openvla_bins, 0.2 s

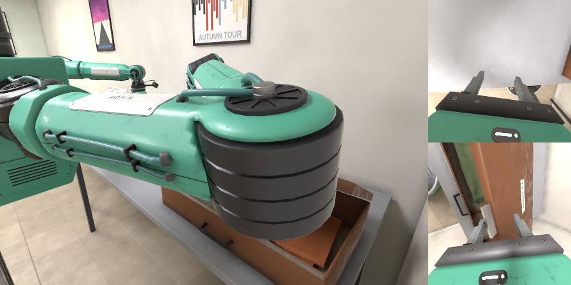R 54 -3 640, 34 72 61, 62 -65 43, 63. L -369 -141 1180, 1 94 35, 51 29 -81, 70. Base. Camera 1345, -1 -94 -35

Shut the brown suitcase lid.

122 149 129 129 128 128 144 128 128 128 128 128 128 161 128 128 128
